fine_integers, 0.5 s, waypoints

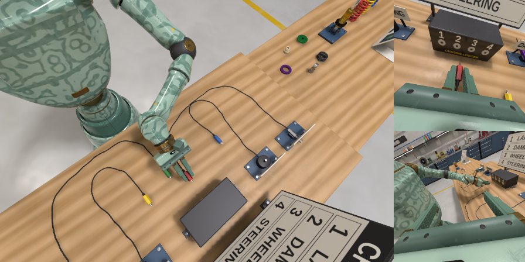R 380 -260 332, 6 97 -25, 98 -9 -15, 110. L 618 146 58, 82 5 -57, 6 -100 0, 16. Base. Camera 709 83 724, -28 26 -92, 60 80 4
37991,-26031,33223,-15196,-12323,-10164,11000,61849,14585,5812,-27610,-818,-14354,1642,0,0,0

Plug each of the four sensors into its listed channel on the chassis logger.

38006,-26067,33212,-15188,-12320,-10171,11000,66738,11971,5478,-27558,-878,-14435,28,-2,-8,0
